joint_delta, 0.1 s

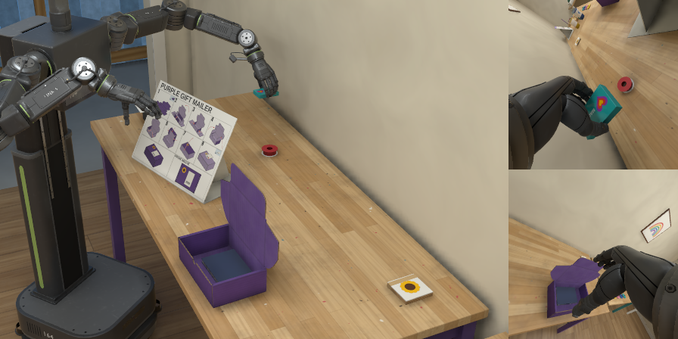R joints 69 66 -46 129 63 -70 40, 499 -201 1197, 31 11 -94, 88 33 33, 81, tips 12 -10 103, 18 89 104, 3 89 105, -11 90 102, -23 85 87. L joints 64 86 -80 75 122 -44 -71, 483 562 973, 16 19 -97, -78 63 0, 49, tips 13 -9 105, 18 -71 105, 4 -70 105, -10 -70 102, -23 -67 91. Torso joints 779. Base. Camera 1674 -1708 2118, -41 76 -50, 88 48 0

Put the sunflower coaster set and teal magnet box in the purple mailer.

Rt500500500i500500501m500500500r500499500l499503498 L547539545593415448641485t499471493i499511500m500514497r500505500l500500500 B500500500
